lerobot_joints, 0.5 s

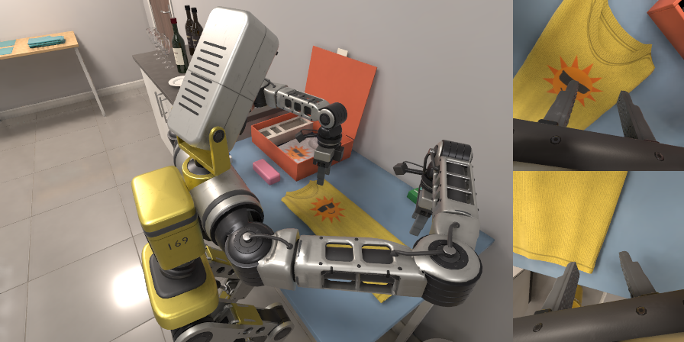R joints 101 43 -94 81 -80 98 -85, 500 -250 106, -7 -1 -100, 83 56 -7, 53. L joints 100 19 -90 96 102 -91 21, 409 20 105, -3 -3 -100, 83 56 -4, 51. Torso joints 293. Base. Camera -67 -502 687, 33 70 -63, 89 -45 -4
{"right_j1.pos": 100.9, "right_j2.pos": 43.0, "right_j3.pos": -94.2, "right_j4.pos": 81.2, "right_j5.pos": -80.4, "right_j6.pos": 98.1, "right_j7.pos": -85.3, "right_grip.pos": 48, "left_j1.pos": 100.3, "left_j2.pos": 19.4, "left_j3.pos": -90.0, "left_j4.pos": 96.4, "left_j5.pos": 102.1, "left_j6.pos": -91.1, "left_j7.pos": 21.3, "left_grip.pos": 46, "t1.pos": 293.3, "forward.pos": 0.0, "left.pos": 0.0, "turn_left.pos": 0.0}

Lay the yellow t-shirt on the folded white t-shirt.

{"right_j1.pos": 99.5, "right_j2.pos": 40.4, "right_j3.pos": -92.4, "right_j4.pos": 84.4, "right_j5.pos": -81.0, "right_j6.pos": 97.0, "right_j7.pos": -100.2, "right_grip.pos": 48, "left_j1.pos": 102.0, "left_j2.pos": 13.9, "left_j3.pos": -90.7, "left_j4.pos": 101.2, "left_j5.pos": 101.4, "left_j6.pos": -88.8, "left_j7.pos": 51.4, "left_grip.pos": 49, "t1.pos": 293.2, "forward.pos": -0.1, "left.pos": 0.0, "turn_left.pos": 0.0}
